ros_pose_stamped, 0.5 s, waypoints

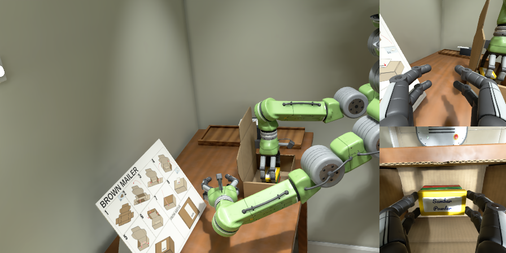R 478 5 831, 0 0 -100, -1 100 0, 89, tips 18 -53 147, 18 52 147, -18 51 147, -18 -53 147. L 614 215 896, 38 -92 -10, -92 -39 3, 45, tips 19 31 146, 18 -31 146, -18 -31 146, -18 31 147. Base. Camera 189 1411 1638, 36 -85 -38, -93 -34 -12
right_pose: {position: {x: 0.4779, y: 0.0054, z: 0.8312}, orientation: {x: 0.006, y: -1.000, z: 0.002, w: 0.002}}
right_gripper: {position: 0.0889}
right_thumb: {thumb_x: 0.0184, thumb_y: -0.0533, thumb_z: 0.1467}
right_index: {index_x: 0.0184, index_y: 0.0516, index_z: 0.1468}
right_middle: {middle_x: -0.0184, middle_y: 0.0515, middle_z: 0.1467}
right_ring: {ring_x: -0.0184, ring_y: -0.0534, ring_z: 0.1467}
left_pose: {position: {x: 0.6143, y: 0.2150, z: 0.8957}, orientation: {x: 0.622, y: -0.401, z: 0.554, w: 0.380}}
left_gripper: {position: 0.0450}
left_thumb: {thumb_x: 0.0186, thumb_y: 0.0305, thumb_z: 0.1462}
left_index: {index_x: 0.0184, index_y: -0.0305, index_z: 0.1464}
left_middle: {middle_x: -0.0184, middle_y: -0.0307, middle_z: 0.1463}
left_ring: {ring_x: -0.0184, ring_y: 0.0307, ring_z: 0.1465}
base: {forward: 0.0000, left: 0.0000, turn_left: 0.000}

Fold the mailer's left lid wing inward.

right_pose: {position: {x: 0.4775, y: 0.0049, z: 0.8156}, orientation: {x: 0.006, y: -1.000, z: -0.001, w: -0.001}}
right_gripper: {position: 0.0740}
right_thumb: {thumb_x: 0.0184, thumb_y: -0.0322, thumb_z: 0.1457}
right_index: {index_x: 0.0184, index_y: 0.0188, index_z: 0.1436}
right_middle: {middle_x: -0.0184, middle_y: 0.0186, middle_z: 0.1435}
right_ring: {ring_x: -0.0184, ring_y: -0.0188, ring_z: 0.1435}
left_pose: {position: {x: 0.6132, y: 0.2149, z: 0.8966}, orientation: {x: 0.621, y: -0.402, z: 0.554, w: 0.382}}
left_gripper: {position: 0.0454}
left_thumb: {thumb_x: 0.0185, thumb_y: 0.0306, thumb_z: 0.1462}
left_index: {index_x: 0.0184, index_y: -0.0300, index_z: 0.1465}
left_middle: {middle_x: -0.0184, middle_y: -0.0314, middle_z: 0.1463}
left_ring: {ring_x: -0.0184, ring_y: 0.0306, ring_z: 0.1464}
base: {forward: 0.0001, left: 0.0000, turn_left: 0.000}
